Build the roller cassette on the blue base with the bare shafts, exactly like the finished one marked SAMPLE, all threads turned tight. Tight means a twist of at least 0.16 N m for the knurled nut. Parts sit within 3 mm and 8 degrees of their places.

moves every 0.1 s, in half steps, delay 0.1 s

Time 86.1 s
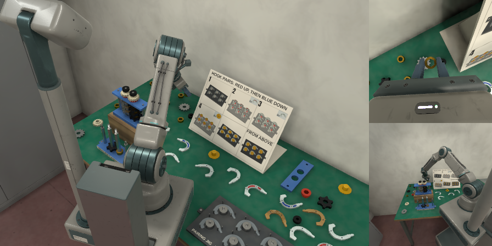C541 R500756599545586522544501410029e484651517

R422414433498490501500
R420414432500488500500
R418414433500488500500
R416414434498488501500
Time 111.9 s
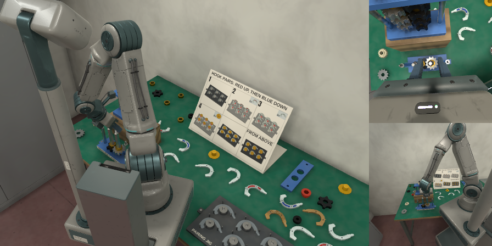C541 R428744527533587537574501433036e453623484

R584412500496514502500
R609436499496518502509
R627456499496522502500
R632466500496524502500
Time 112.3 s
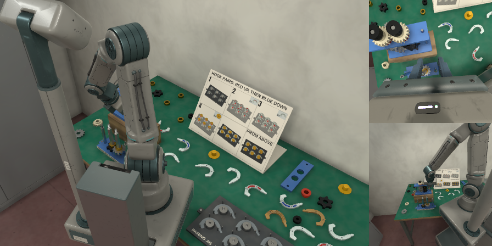C541 R445728527535588532567501425045e461614460

R634470499498524501500
R635474497498522501500
R634480491499522503500
R635488485497524504500
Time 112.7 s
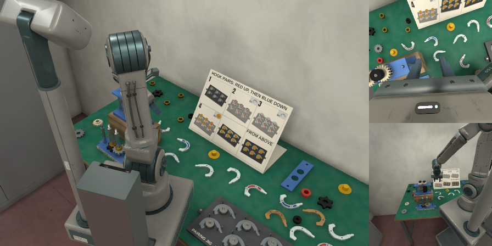C541 R472722527538589524554500416045e463613447

R636496478497524504500
R636506473497524504500
R631518465498524501500
R627528458498526501500
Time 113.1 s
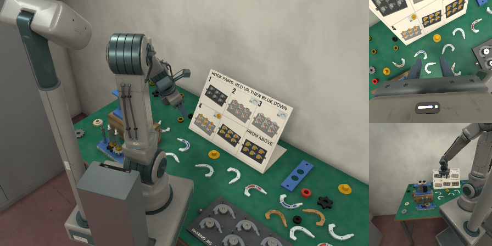C541 R499722522538591517539500408045e464613444

R623538451499524503500
R620542448499524503500
R618546445499524503500
R616548446499524503500
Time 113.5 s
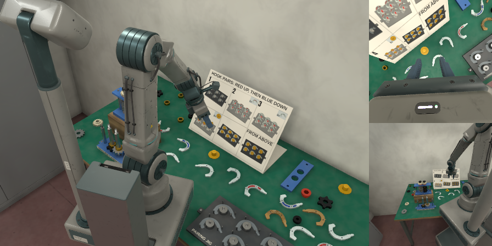C541 R526731510538592509521500402045e472613453

R618550445499522503500
R618550445499522503500
R616550446499522503500
R616548446499524503500
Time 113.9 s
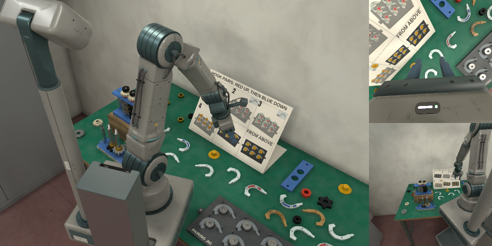C541 R547739500537593503507500400045e482616460

R616548446499524503500
R616548446499522503500
R616550446500522504500
R616550446500522504500
